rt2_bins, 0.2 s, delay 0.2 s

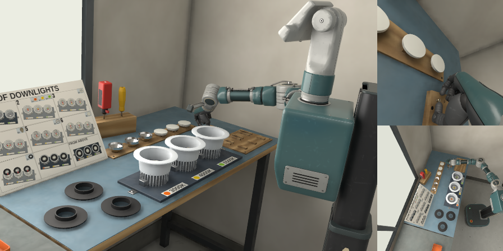R 521 -648 13, -21 -24 -95, 77 -64 0, 7, tips 17 31 106, 18 63 108, 6 43 74, -10 40 66, -22 39 59. Base. Camera 1 1110 664, 30 -89 -33, -93 -35 9

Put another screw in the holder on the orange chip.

0 128 128 128 128 128 128 255 128 128 128 129 126 128 128 128 128 128 128 128 128 128 128 128 128 128
